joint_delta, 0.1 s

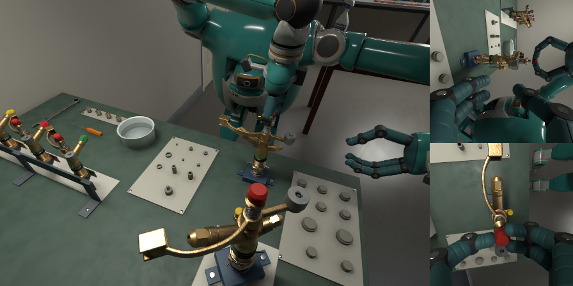R joints 146 18 -96 60 -47 90 70, 448 139 232, -10 -1 -100, -99 3 10, 10, tips 0 -15 129, 12 12 130, -12 12 131. L joints 46 95 -26 84 -15 85 -98, 450 332 200, -3 -94 -34, -9 -34 94, 30, tips 0 24 145, 12 -23 146, -12 -23 146. Torso joints 411. Base. Camera 881 174 537, -67 -27 -69, -39 92 2

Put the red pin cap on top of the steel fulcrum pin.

R495502497513496489505490t500508496i500491495m500491495 L501500500500500500500501t500500500i500500500m500500500
